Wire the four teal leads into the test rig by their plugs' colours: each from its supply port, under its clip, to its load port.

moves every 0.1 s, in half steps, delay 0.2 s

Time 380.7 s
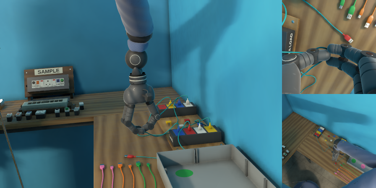C514 R495612576501600499407500463000t500492660i515506660m485504661e487465486

R495498498
hold
hold
hold
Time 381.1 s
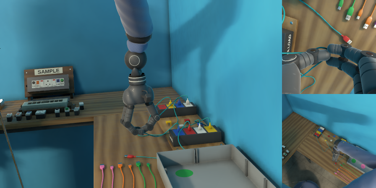C514 R495612575500600499407500463000t500492660i515506660m485504661e487465485

R502490513
R510480529
R518468549
R524460564
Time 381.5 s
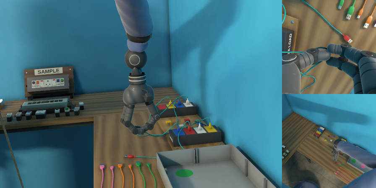C514 R495611576501600499407500463000t500492660i515506660m485504661e487465486

R528456569
R532454567e519474562
R541454562497502499500e519466567
R547454557495502498500e517470568
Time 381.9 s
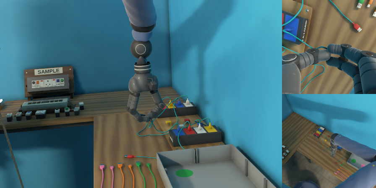C514 R501603589500600499407500463000t500492660i515506660m485504661e491462495

R552456552494504496500
R556458548493504495500
R560462543493504495500
R564470541492504493500
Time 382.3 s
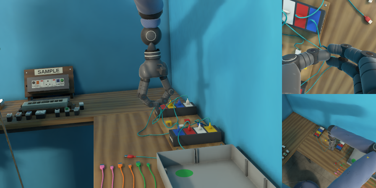C514 R511594600502600495406500465000t500492660i515506660m485504661e494455509

R570486536491504491500
R573502528490504489500e508502572
R574518521491506487500
R570530518492506484500
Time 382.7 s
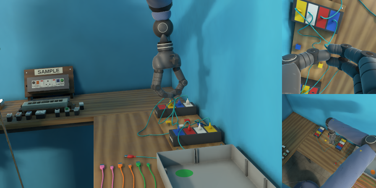C514 R524590608505599490405502467000t500492660i515506660m485504661e497452523

R556546512492504484500
R542554508492502484500
R527548504493502486500
R515530503495502489500
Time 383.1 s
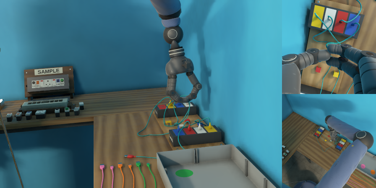C514 R541598611514598483405509471000t500492660i515506660m485504661e498456537

R504514503
R498502501
hold
hold
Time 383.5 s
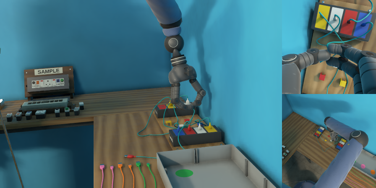C514 R544604612519596480405513472000t500492660i515506660m485504661e498462543

R500486496503504501500
R501474488508510503500
R503456480513516507500e500482451
R502446470516522510500
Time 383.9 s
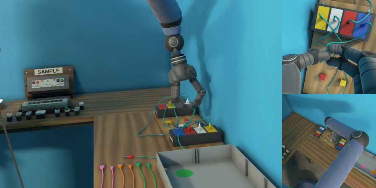C514 R544603611519596480405513473000t500492660i515506660m485504661e498461542

R507448461519532511500
R509462452518540509500
R515478450514544506500
R514492448511546503500
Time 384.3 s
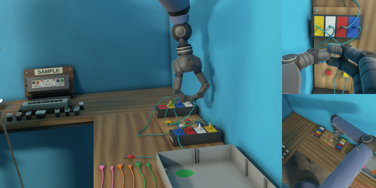C514 R546593604510599490401509495000t500492660i515506660m485504661e497457527

R512502449508548503500
R512506449507548501500
R514508452507548501500e492524454
R517510455509548500500e492524457
